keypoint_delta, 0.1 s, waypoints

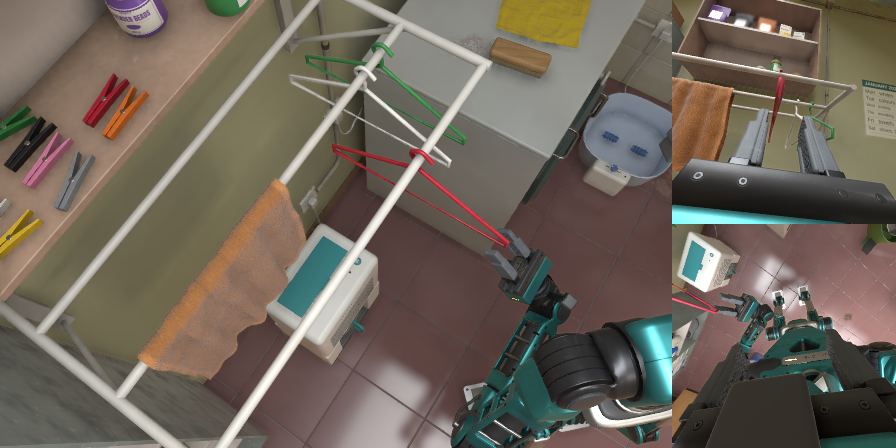R 434 654 345, 0 100 0, 98 0 19, 94. L 233 972 315, -59 -71 40, 56 0 83, 36. Camera 2088, -6 94 35, 100 7 0

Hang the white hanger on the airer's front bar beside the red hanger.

R500500500 L491506562500500500500500500
